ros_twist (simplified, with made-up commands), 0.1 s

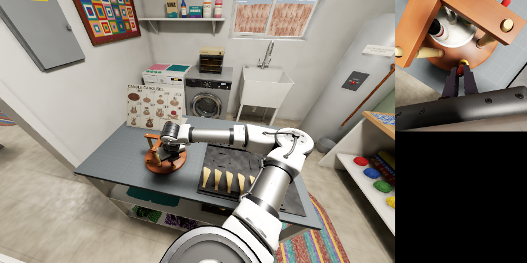R 610 227 920, 21 22 -95, 71 -70 0, 11. Base. Camera 252 18 1443, 73 16 -66, 21 -98 0

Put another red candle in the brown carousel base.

twist: {linear: {x: 0.004, y: 0.002, z: -0.016}, angular: {x: 0.00, y: 0.00, z: 0.00}}
gripper: {position: 0.000}
cmd_vel: {linear: {x: 0.000, y: 0.000}, angular: {z: 0.00}}
